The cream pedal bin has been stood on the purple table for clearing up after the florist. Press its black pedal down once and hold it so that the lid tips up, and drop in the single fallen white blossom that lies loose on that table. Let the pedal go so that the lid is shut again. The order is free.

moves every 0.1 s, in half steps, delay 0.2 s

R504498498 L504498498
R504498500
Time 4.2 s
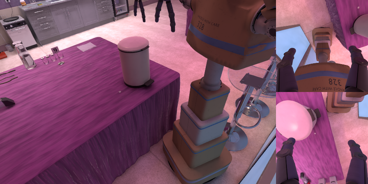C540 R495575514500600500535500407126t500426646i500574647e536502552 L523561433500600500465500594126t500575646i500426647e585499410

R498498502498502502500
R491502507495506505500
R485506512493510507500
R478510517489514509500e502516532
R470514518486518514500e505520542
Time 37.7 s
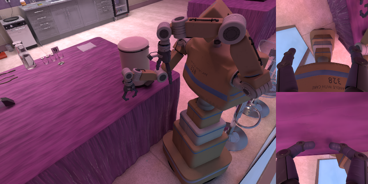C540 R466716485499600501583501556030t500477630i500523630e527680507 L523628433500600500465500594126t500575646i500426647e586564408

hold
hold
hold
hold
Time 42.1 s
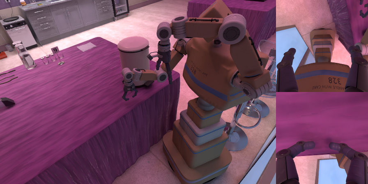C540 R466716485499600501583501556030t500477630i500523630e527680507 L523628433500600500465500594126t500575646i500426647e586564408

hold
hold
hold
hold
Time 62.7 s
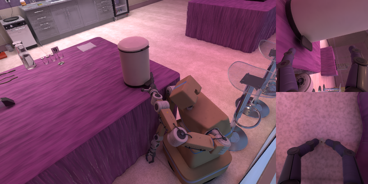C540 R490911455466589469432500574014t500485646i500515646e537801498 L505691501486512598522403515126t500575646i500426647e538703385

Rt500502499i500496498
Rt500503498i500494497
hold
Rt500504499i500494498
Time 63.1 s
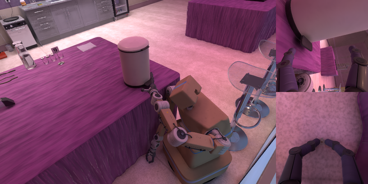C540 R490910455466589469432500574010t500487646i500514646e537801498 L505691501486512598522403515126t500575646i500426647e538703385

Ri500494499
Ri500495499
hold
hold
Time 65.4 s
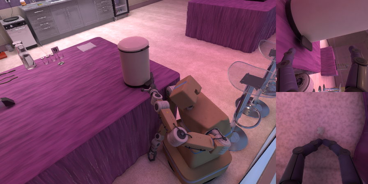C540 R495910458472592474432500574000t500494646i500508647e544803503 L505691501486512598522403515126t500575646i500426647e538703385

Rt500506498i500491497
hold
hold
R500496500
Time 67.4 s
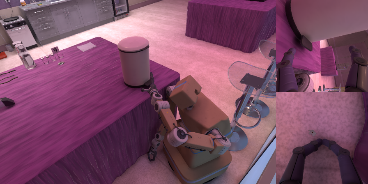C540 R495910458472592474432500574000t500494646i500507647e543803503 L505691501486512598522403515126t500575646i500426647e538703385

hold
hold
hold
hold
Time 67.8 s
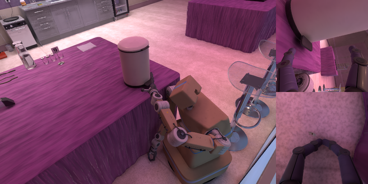C540 R495910458472592474432500574000t500494646i500507647e543803503 L505691501486512598522403515126t500575646i500426647e538703385

hold
hold
hold
hold
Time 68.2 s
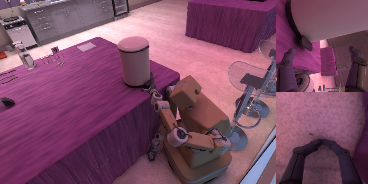C540 R495910458472592474432500574000t500494646i500507647e543803503 L505691501486512598522403515126t500575646i500426647e538703385

hold
hold
hold
hold
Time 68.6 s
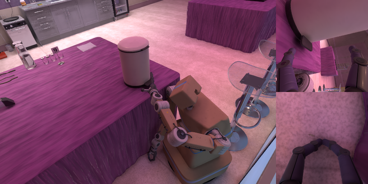C540 R495910458472592474432500574000t500494646i500507647e543803503 L505691501486512598522403515126t500575646i500426647e538703385

hold
hold
hold
hold
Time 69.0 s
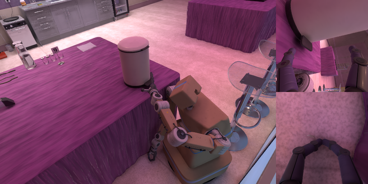C540 R495910458472592474432500574000t500494646i500507647e543803503 L505691501486512598522403515126t500575646i500426647e538703385

hold
hold
hold
hold
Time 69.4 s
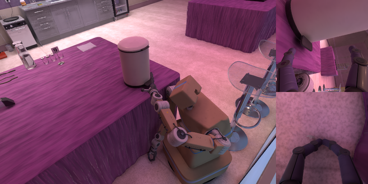C540 R495910458472592474432500574000t500494646i500507647e543803503 L505691501486512598522403515126t500575646i500426647e538703385

hold
hold
hold
hold
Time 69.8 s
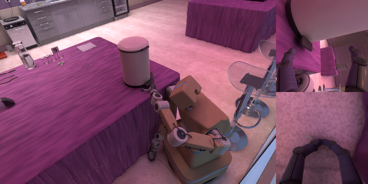C540 R495910458472592474432500574000t500494646i500507647e543803503 L505691501486512598522403515126t500575646i500426647e538703385

hold
hold
hold
hold
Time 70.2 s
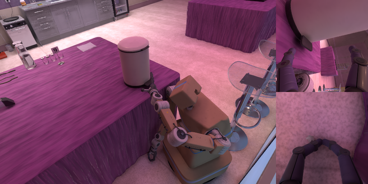C540 R495910458472592474432500574000t500494646i500507647e543803503 L505691501486512598522403515126t500575646i500426647e538703385

hold
hold
hold
hold
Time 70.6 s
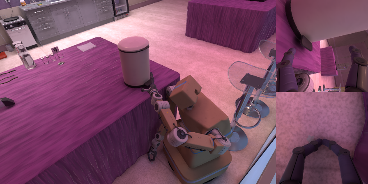C540 R495910458472592474432500574000t500494646i500507647e543803503 L505691501486512598522403515126t500575646i500426647e538703385

hold
R500486498498498500500
R502474496498494502500
R507478489498490502500
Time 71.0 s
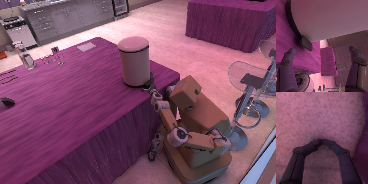C540 R495910458472592474432500574000t500494646i500507647e543803503 L505691501486512598522403515126t500575646i500426647e538703385

R512488478496490502500t500505498i500493497
R513492472496490504500i500492497
R511494473496490504500t500506498i500491497
R503498473496490502500i500491496
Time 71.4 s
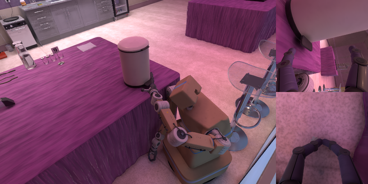C540 R496907455472591470428501569000t500494646i500507647e547804505 L505691501486512598522403515126t500575646i500426647e538703385

R495502476496490502500t500504498i500494497
R494506483498492502500
R497508490
R500508498500498500500i500494498
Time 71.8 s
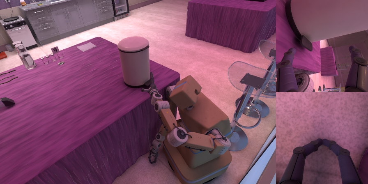C540 R497907449473590466423500564000t500494646i500507647e544803502 L505691501486512598522403515126t500575646i500426647e538703385

R500506500t500503499
R500502500i500495498
Rt500503498
Rt500503498
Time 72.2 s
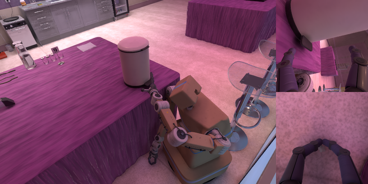C540 R496910448473590465421500562000t500494646i500507647e538801497 L505691501486512598522403515126t500575646i500426647e538703385

hold
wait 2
R500494502
R498494504
Ri500496498
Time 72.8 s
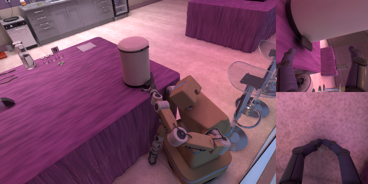C540 R496910448473590465421500562000t500494646i500507647e537800496 L505691501486512598522403515126t500575646i500426647e538703385

Rt500503499
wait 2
R502496502t500502498
R502498502
R502498502
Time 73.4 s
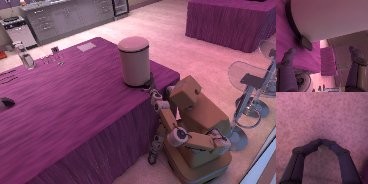C540 R496910449473590465421500562000t500494646i500507647e537801497 L505691501486512598522403515126t500575646i500426647e538703385

R502496502
R504496504
R505498505
R505498507502500500500
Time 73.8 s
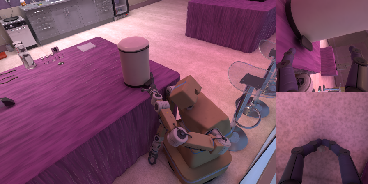C540 R496911449473590465421500562000t500493645i500506646e536800496 L505691501486512598522403515126t500575646i500426647e538703385

R509498511504500498500t500506498i500493497
R512496515504500496500
R514496514505500495500
R514496516507500495500t500506498i500492497
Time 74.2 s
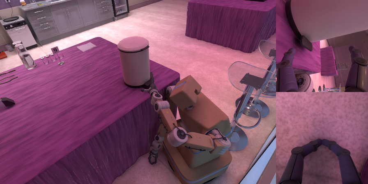C540 R498911450474590466421500562000t500494645i500506646e538801498 L505691501486512598522403515126t500575646i500426647e538703385

R514498518507500495500
R514498520507500495500
R516498520507500495500t500506498
R516496520507500495500i500491497
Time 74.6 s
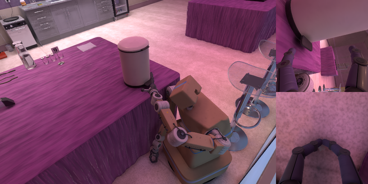C540 R500911453477593471421500562000t500494645i500506646e543803501 L505691501486512598522403515126t500575646i500426647e538703385

R517496522507500495500
R515498522507500493500t500506498
R514498520509500493500
R514498520509500495500
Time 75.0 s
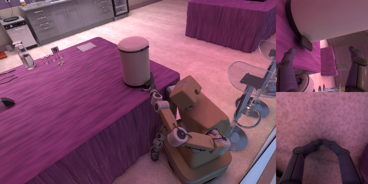C540 R504910458481595476421500562000t500494646i500506647e547804505 L505691501486512598522403514126t500575646i500426647e538703385

R514498520507500495500
R512498519507500495500
R510498519507500495500
R510498517505500495500
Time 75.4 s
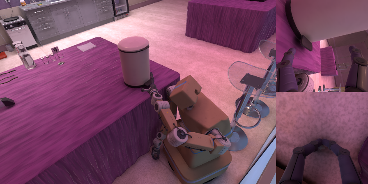C540 R507910462485597481421500562000t500494646i500506647e549805507 L505691501486512598522403515126t500575646i500426647e538703385

R508498515505500495500
R505498509
R505498507
R502498504502500500500
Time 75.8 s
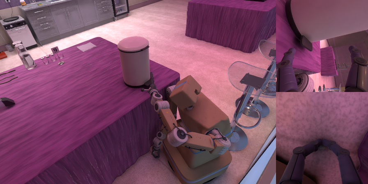C540 R509910466489598485421500562000t500494646i500506647e551805508 L505691501486512598522403515126t500575646i500426647e538703385

hold
R500498500
hold
hold
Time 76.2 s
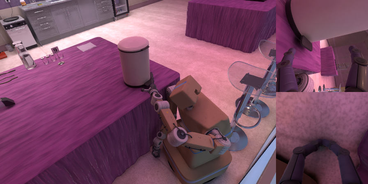C540 R509910466489598486421500562000t500494646i500506647e551805509 L505691501486512598522403515126t500575646i500426647e538703385

hold
hold
hold
hold
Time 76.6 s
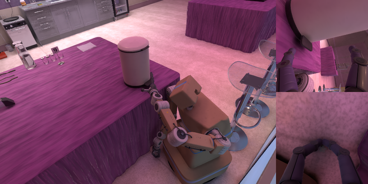C540 R509910466489598486421500562000t500494646i500506647e551805509 L505691501486512598522403515126t500575646i500426647e538703385

R500490500500502500500
R500480500502502498500
R500478504504504498500i500491496
R505482509505506495500i500490496
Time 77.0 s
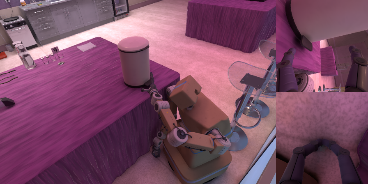C540 R509909467489599486422500562000t500494646i500507647e552805509 L505691501486512598521403515126t500575646i500426647e538703385

R507484511505508495500
R508484513505508495500e503502510
R508486513505506495500
R505488511505506495500
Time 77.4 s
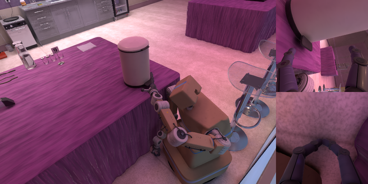C540 R510906469492599490425500566000t500494646i500506647e554806510 L505691501486512598522403515126t500575646i500426647e538703385

R503492506t500504498i500494497
R500496502502502500500
Rt500503498i500495497
hold
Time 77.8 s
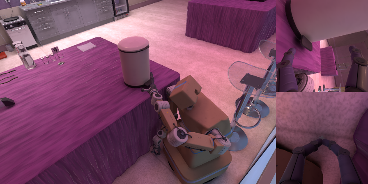C540 R511904471494600494427500568000t500494646i500507647e555806512 L505691501486512598522403515126t500575646i500426647e538703385

hold
Ri500495498
hold
R500498498
hold
Rt500503499
hold
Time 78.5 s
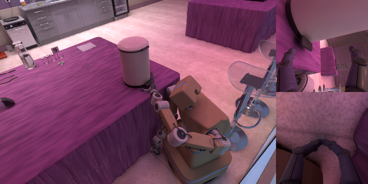C540 R511905471494600494427500569000t500494646i500507647e555806512 L505691501486512598522403515126t500575646i500426647e538703385

hold
Rt500499500i500499500
Rt500482505i500517505
Rt500457507i500538507
Rt500442502i500560501
Rt500457497i500546497
Rt500474494i500533493
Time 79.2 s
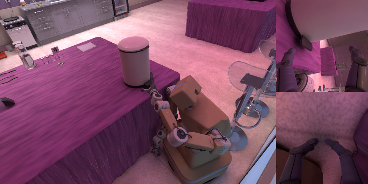C540 R511905471494600494427500569032t500474652i500523652e555806512 L505691501486512598522403515126t500575646i500426647e538703385

Rt500486495
Ri500508497
Rt500496498
Rt500513499i500488499
